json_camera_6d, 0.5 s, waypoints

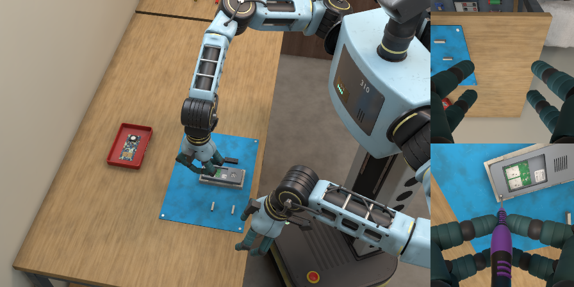R -41 67 1283, 0 62 79, 89 36 -28, 3, tips 18 -10 107, 19 9 108, -19 5 109, -19 -5 109. L 77 200 1060, -34 53 78, -19 77 -61, 58, tips 19 37 131, 19 -36 131, -19 -37 131, -19 36 131. Base. Camera 1135, 0 -62 -79
{"right": {"position": [-0.041, 0.067, 1.283], "rotation": [0.462, -0.697, 0.548, 0.887, 0.365, -0.284], "gripper": 0.003, "thumb": [0.018, -0.010, 0.107], "index": [0.019, 0.009, 0.108], "middle": [-0.019, 0.005, 0.109], "ring": [-0.019, -0.005, 0.109]}, "left": {"position": [0.077, 0.200, 1.060], "rotation": [0.919, 0.358, 0.165, -0.192, 0.771, -0.607], "gripper": 0.058, "thumb": [0.019, 0.037, 0.131], "index": [0.019, -0.036, 0.131], "middle": [-0.019, -0.037, 0.131], "ring": [-0.019, 0.036, 0.131]}, "base": [0.000, 0.000, 0.000]}

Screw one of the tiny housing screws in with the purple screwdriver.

{"right": {"position": [-0.020, 0.062, 1.284], "rotation": [-0.741, -0.529, 0.413, 0.671, -0.583, 0.458], "gripper": 0.000, "thumb": [0.018, 0.000, 0.099], "index": [0.019, -0.006, 0.095], "middle": [-0.019, -0.013, 0.092], "ring": [-0.019, 0.013, 0.092]}, "left": {"position": [0.077, 0.200, 1.060], "rotation": [0.919, 0.358, 0.164, -0.192, 0.771, -0.608], "gripper": 0.058, "thumb": [0.019, 0.037, 0.132], "index": [0.019, -0.037, 0.131], "middle": [-0.019, -0.037, 0.131], "ring": [-0.019, 0.037, 0.131]}, "base": [0.000, 0.000, 0.000]}
